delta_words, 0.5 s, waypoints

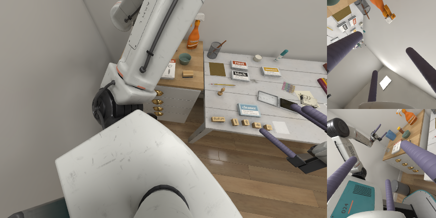R 337 278 111, -56 7 82, 82 18 55, 116. L 45 286 651, 89 19 42, -30 -45 84, 116. Camera 568, 0 90 44, 100 0 0

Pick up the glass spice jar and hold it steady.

R near 1 tipaway 0 L right 21 down 112 away 69 tipaway 9 ccw 14 tipleft 29
